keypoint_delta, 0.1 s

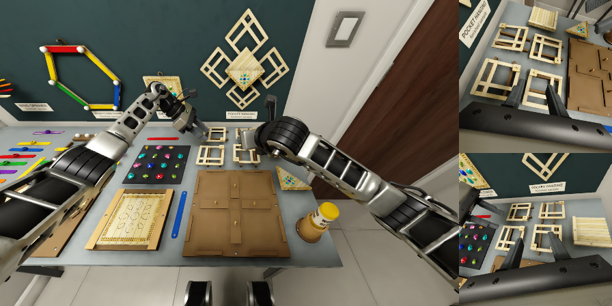R 62 321 380, -23 64 73, 96 2 28, 50. L -95 375 469, 65 76 0, 0 0 -100, 43. Base. Head 0 46. Camera 470, 0 72 70, 100 0 0

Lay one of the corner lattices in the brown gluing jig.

R466517499533519501525518481 L500499500500500501500500501 B500500500 E500499
